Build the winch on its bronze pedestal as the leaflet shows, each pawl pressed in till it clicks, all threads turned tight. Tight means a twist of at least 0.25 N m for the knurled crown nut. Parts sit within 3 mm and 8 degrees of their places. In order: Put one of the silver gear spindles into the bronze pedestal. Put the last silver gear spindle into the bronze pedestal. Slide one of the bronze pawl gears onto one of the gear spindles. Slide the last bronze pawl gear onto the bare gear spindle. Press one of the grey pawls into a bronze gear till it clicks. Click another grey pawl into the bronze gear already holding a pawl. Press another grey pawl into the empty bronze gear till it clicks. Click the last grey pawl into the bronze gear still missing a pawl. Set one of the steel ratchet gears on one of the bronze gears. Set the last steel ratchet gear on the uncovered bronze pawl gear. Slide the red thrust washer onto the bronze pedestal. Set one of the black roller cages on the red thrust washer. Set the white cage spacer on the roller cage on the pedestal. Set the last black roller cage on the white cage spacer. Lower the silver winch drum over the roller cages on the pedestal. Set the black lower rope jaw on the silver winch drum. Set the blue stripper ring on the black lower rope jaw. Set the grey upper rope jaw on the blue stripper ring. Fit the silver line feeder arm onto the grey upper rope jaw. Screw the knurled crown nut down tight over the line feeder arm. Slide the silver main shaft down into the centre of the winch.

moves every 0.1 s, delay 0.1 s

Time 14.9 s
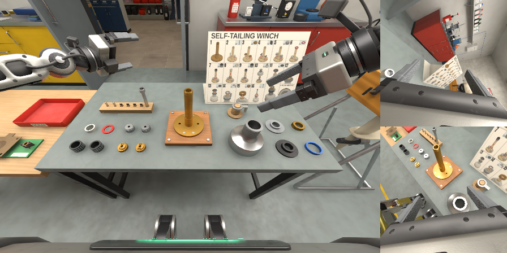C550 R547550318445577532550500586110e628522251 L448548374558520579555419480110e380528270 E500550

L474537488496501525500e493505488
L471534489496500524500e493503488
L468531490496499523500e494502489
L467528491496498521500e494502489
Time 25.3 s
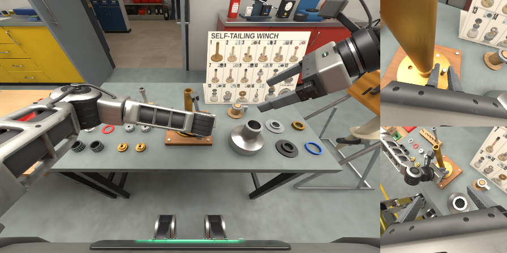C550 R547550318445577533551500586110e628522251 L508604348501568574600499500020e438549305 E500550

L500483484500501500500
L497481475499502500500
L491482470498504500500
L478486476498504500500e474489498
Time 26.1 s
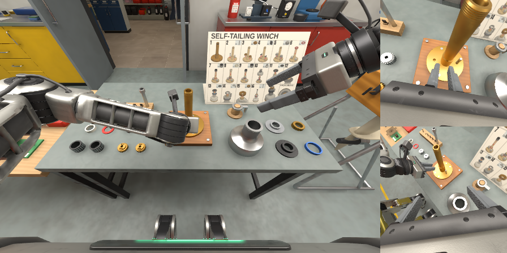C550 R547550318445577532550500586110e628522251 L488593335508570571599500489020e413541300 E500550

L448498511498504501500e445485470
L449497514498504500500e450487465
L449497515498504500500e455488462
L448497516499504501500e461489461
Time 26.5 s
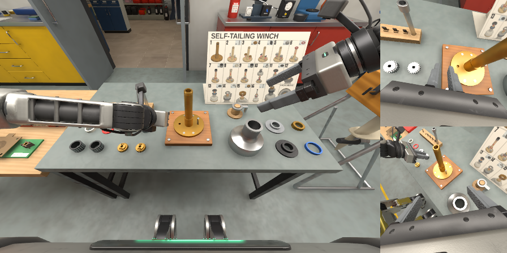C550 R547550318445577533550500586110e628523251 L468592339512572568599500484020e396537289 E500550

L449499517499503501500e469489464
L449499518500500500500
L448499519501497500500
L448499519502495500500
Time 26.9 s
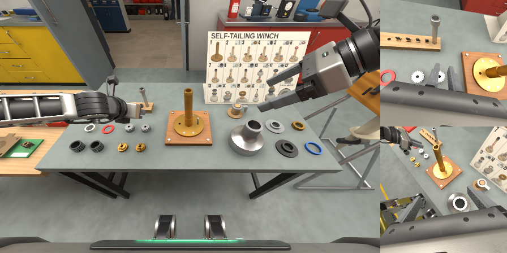C550 R547550318445577533550500586110e628522251 L446592347513573568598500481020e382532273 E500550

L449499519502495500500
L449500519502495500500e491497482
L449501519502495500500e494496487
L449500519502495500500e495497489
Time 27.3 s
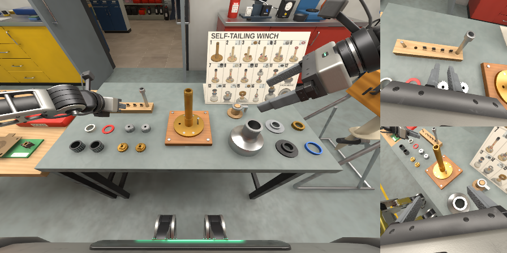C550 R547550318445577533550500586110e628522251 L423592355508571570599500489020e376532263 E500550

L449500519502495500500
L449500519503495500500
L451501519503495500500
L460506518502496500500
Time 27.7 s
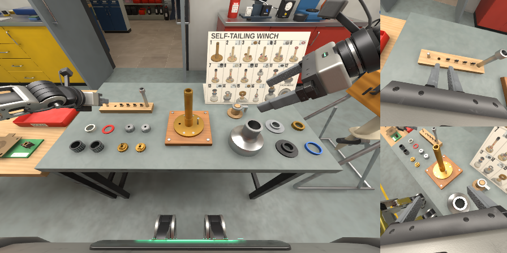C550 R547550318445577533551500586110e628522251 L401592364503568573600500496020e375531260 E500550

L472511516501497500500
L485514513
L494512509
L499509505
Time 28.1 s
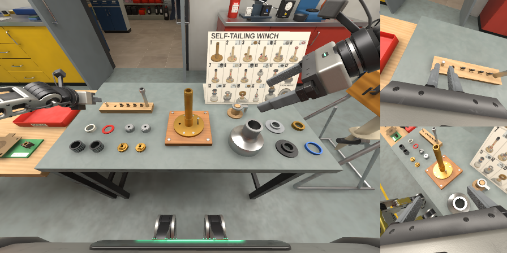C550 R547550318445577533551500586110e628522251 L390596370500567574600500499020e376532263 E500550

L500505502
hold
hold
L500500500
hold
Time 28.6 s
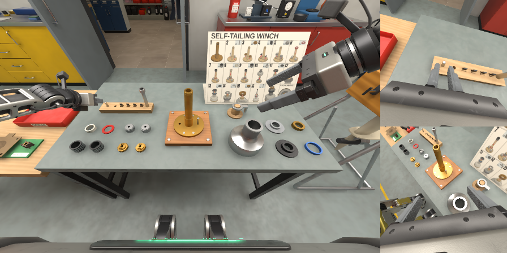C550 R547550318445577533551500586110e628522251 L390598371500567574600500499020e377533265 E500550

hold
L501506507e505498511
L502512514e509501517
L502514517
L501515514
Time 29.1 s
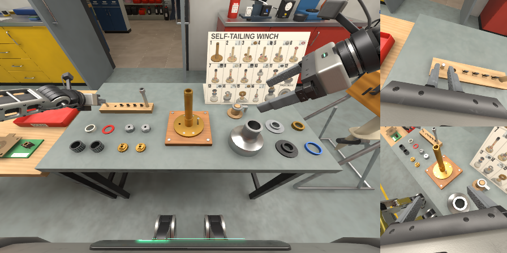C550 R547550318445577532550500586110e628522251 L391603376500567574600500499020e380534271 E500550

L500513511
L500510508
L500507505
L500503503
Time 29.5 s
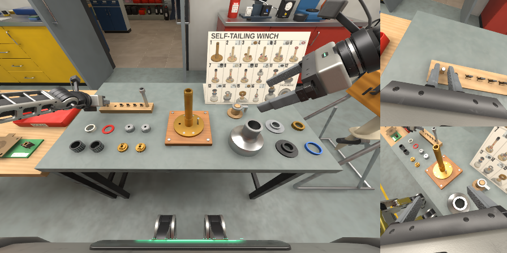C550 R547550318445577533551500586110e628522251 L391607379500567574600500499020e383536275 E500550

L499501501
hold
hold
L500500500500500500480
hold
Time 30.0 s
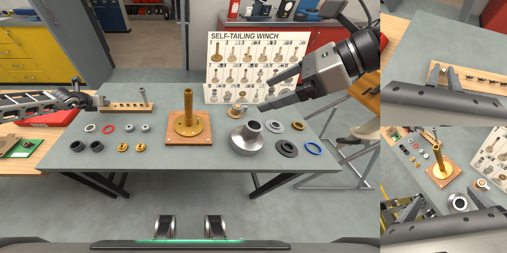C550 R547550318445577533551500586110e628522251 L391608380500567574600500499020e384537276 E500550

hold
hold
L500498500
L500489500
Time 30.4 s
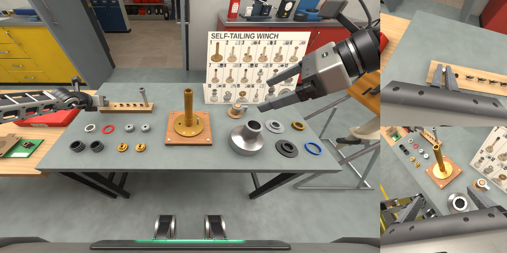C550 R547550318445577533550500586110e628522251 L391608380500567574600500499008e384537276 E500550

L501478500
L504474498
L510476495
L521485488499502500500
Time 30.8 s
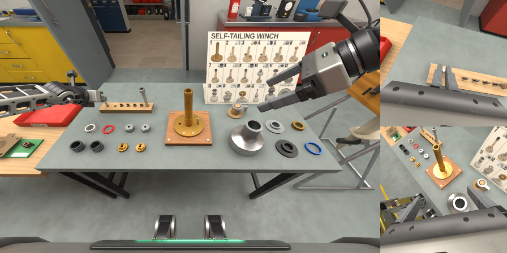C550 R547550318445577533550500586110e628522251 L391600380500567574600500499008e382534273 E500550

L533493482498504500500e494495490
L540497477498504500500e495495492
L544497475498504500500
L545499474498504500500
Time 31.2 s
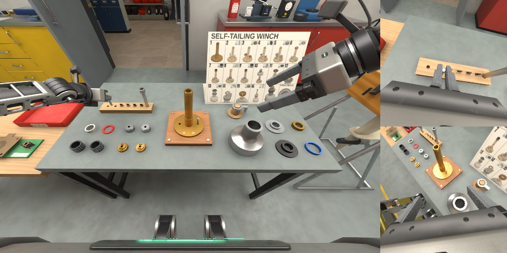C550 R547550318445577532550500586110e628522251 L404595372503568573600501495008e379531269 E500550

L546499475498505500500
L546499474498505500500
L546498474498504500500
L546498475498504500500e504500508
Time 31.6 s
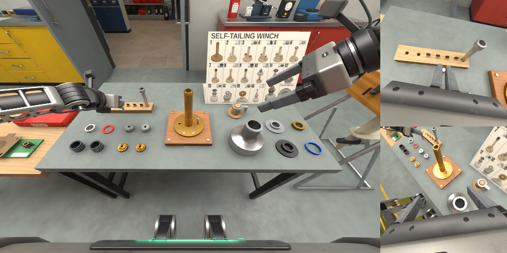C550 R547550318445577532550500586110e628522251 L424594361508570571599501489008e379532268 E500550

L546499475498505500500e507499512
L547498477498505500500e510498517
L548499480498504500500
L549499486500500500500
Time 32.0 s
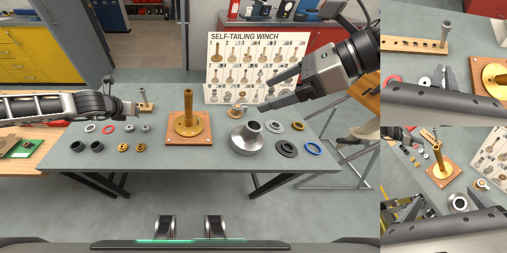C550 R547550318445577532550500586110e628522251 L447593349512573568598501481008e383532276 E500550

L550499491502496499500
L551499496503493499500e540510540
L550500500503491500500e547508541
L549500503503491500500e550511536
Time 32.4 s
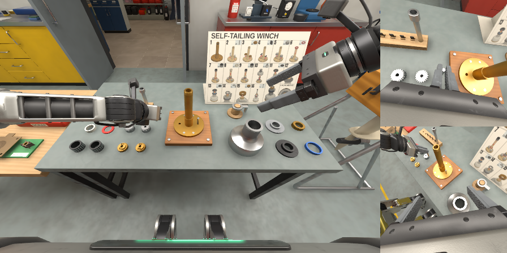C550 R547550318445577533551500586110e628522251 L467593346509571570599500487008e394536288 E500550

L545501504503492500500e548513528
L533505503503494500500e537511518
L520510501502497500500e525508510
L509511500
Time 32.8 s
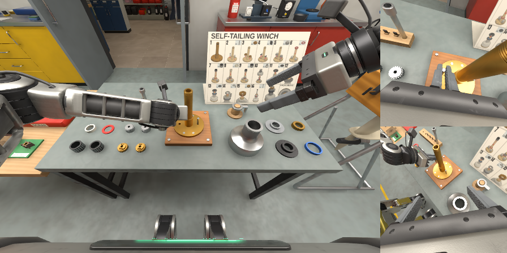C550 R547550318445577533551500586110e628522251 L485594347501568574600501499008e414541301 E500550

L503510500
L500507500500500499500
L500504500
L500503500
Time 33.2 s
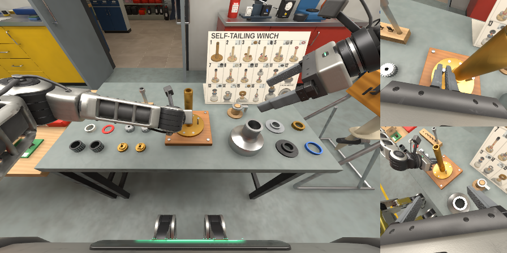C550 R547550318445577533551500586110e628522251 L488598347500567574600500500008e418543302 E500550

L500502500
hold
hold
L499503500
L499505500
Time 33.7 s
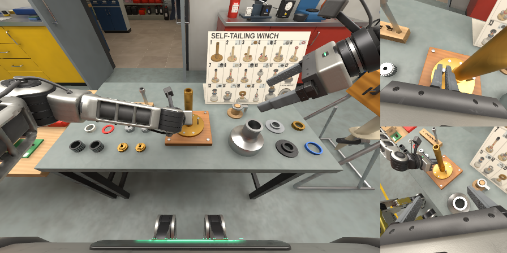C550 R547550318445577533550500586110e628522251 L488599347500567574600500500008e418544302 E500550

L499506500
L500505500
L500506500
L500506500
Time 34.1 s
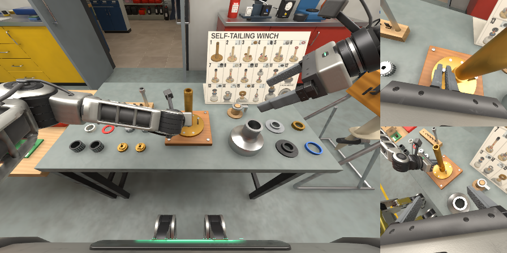C550 R547550318445577533550500586110e628522251 L487601347501567574600500500008e418545301 E500550

L500505500
L500503500
L500503500
L500503500500500500500
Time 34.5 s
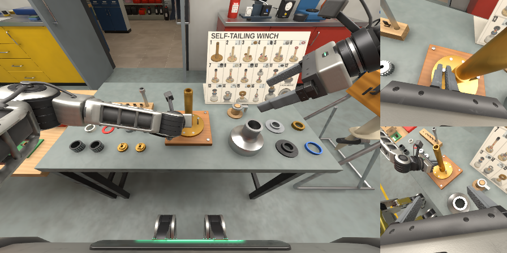C550 R547550318445577533550500586110e628522251 L488603347500567574600500500008e418546301 E500550

hold
hold
R491508501500500500460 L499503500499500500512
R480518501500500500460 L499502499
R469528502500500500460 L500493495
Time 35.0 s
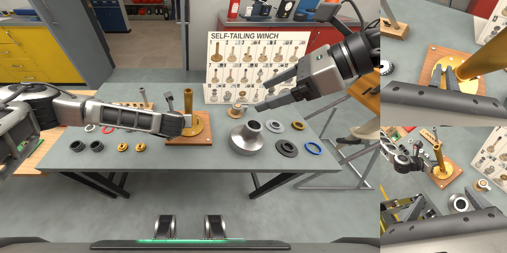C550 R544552318445577533550500586084e627522252 L487603347500567574600500500021e418546301 E500550

R463534502500500500484 L500482489
R460536502 L497478484
R459537502 L493481483500502500500
R459537502 L484489484500508500500e475487490
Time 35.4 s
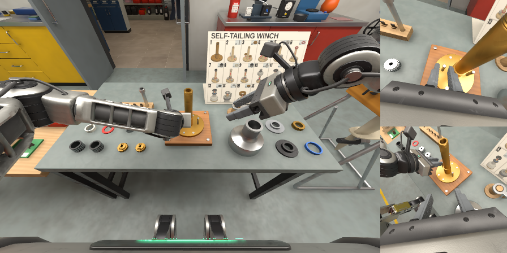C550 R528567319445577532550500586054e623521265 L486596342501567574600500499020e416544301 E500550

R459537502 L473498486499513501500
R457535502e468511543 L465502486498516502500
R456534501e462515542 L461504485497517502500
R453528500e460518539 L460504484497517501500
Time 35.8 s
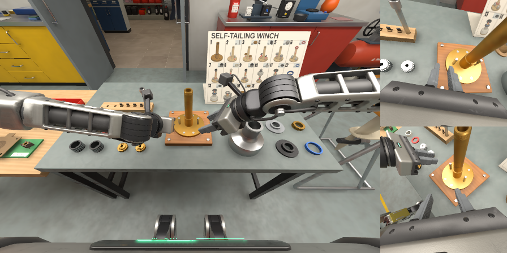C550 R509583320445577532550500587054e611524284 L474595335514569571598501479020e400538293 E500550

R450521498e454521535 L460504484498518501500
R447515496e453520531 L460505484498518501500
R447511495e451518526 L461504484498517501500
R450511494500500501500e451515520 L464504485498516501500e475495445
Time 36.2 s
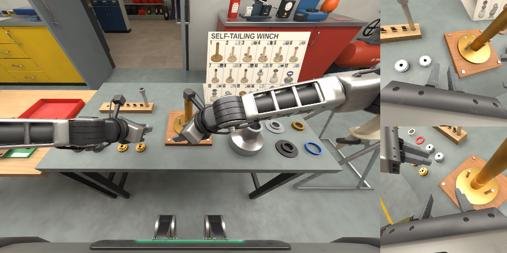C550 R487592318445577532550500587054e591533299 L456597328531571563589502454020e379533269 E500550

R454512493 L466504486498516501500
R459512492 L468503488498515501500
R464513492501500500500 L471503489498513501500
R467514493e464514503 L472503489499512502500
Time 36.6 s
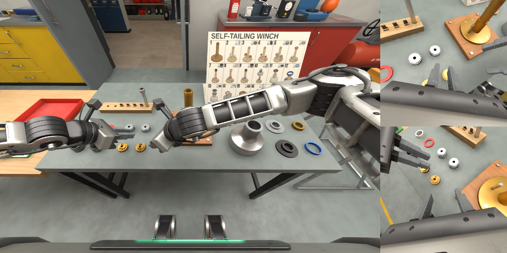C550 R468597315444577532550500587054e571540306 L442599322543574552577501436020e371531248 E500550

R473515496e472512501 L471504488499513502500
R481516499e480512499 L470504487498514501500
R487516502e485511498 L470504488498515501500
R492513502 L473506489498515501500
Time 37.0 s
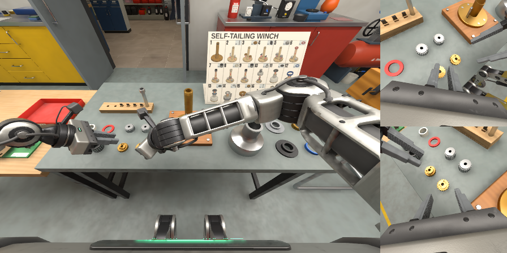C550 R457604313444577532550500587054e558545307 L429600317551575542563501422020e370532235 E500550

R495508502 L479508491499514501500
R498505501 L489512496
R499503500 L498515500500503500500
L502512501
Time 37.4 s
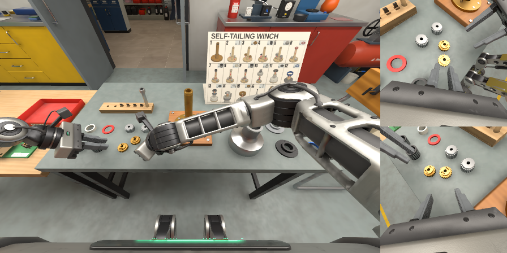C550 R455608314444576532550500587054e555548306 L421605314556576533550500414020e370533233 E500550

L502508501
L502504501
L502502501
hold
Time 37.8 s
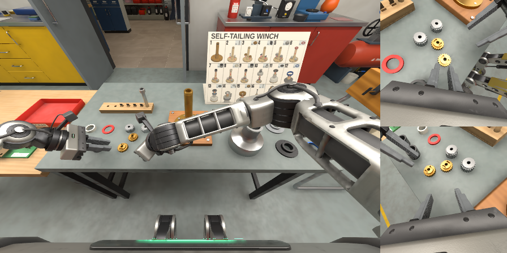C550 R455608314444576532550500587054e555548306 L422608315556576532550500413020e370532236 E500550

hold
R493496510500498500495 L500500500
R486493520500496500500
R481492526500495500500
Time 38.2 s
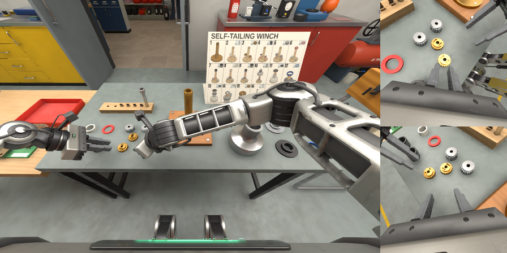C550 R453607317444576531548500588049e554548306 L422608315556576532550500413020e370532236 E500550

R479493528500494500500
R482498522
R488505513500498500500
R494508506
